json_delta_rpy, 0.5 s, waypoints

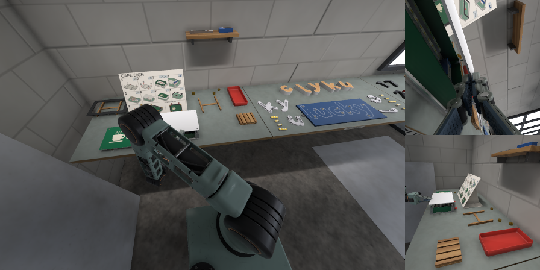R 522 171 85, 88 -47 5, -5 1 100, 2. Base. Head -8 50. Camera -4 124 690, 63 -9 -77, -15 -99 0

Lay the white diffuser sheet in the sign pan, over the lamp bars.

{"arm": {"position": {"x": -2.5, "y": 3.5, "z": -2.6}, "rotation": {"roll": 0.2, "pitch": 0.1, "yaw": 0.5}, "grip": 0.00}, "base": {"forward": 0.1, "left": 0.1, "turn_left": 0.0}}
